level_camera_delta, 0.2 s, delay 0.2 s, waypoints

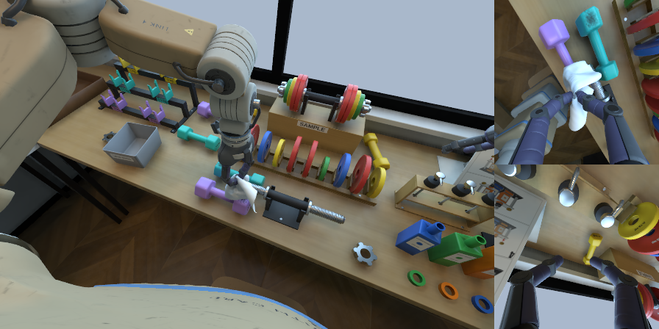R 552 398 358, -2 91 41, -100 0 -4, 41, tips 0 -29 146, 0 29 147. L -24 443 300, -1 100 0, 74 1 67, 0, tips 0 6 146, 0 -10 147. Base. Head 18 52. Camera 597, 0 79 62, 100 0 0

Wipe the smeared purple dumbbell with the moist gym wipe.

R500500500499500500501t500499500i500500500 L511504493500497499500t500468477i500546464 B500500500
